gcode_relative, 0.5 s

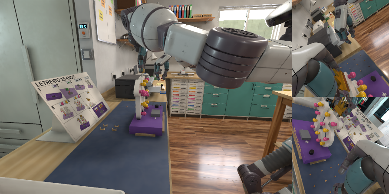R 700 -296 218, 2 0 -100, 77 64 1, 14, tips 22 34 153, 23 82 155, 9 54 92. L 801 -57 297, 0 0 -100, 0 100 0, 32, tips 22 -22 153, 22 -93 155, 9 -56 79. Base. Camera 683 716 354, 12 -96 -27, -99 -13 0

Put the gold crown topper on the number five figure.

T2 G91 G1 X1.8 Y1.2 Z-10.0 A0.0 B0.0 C0.0 S16.2
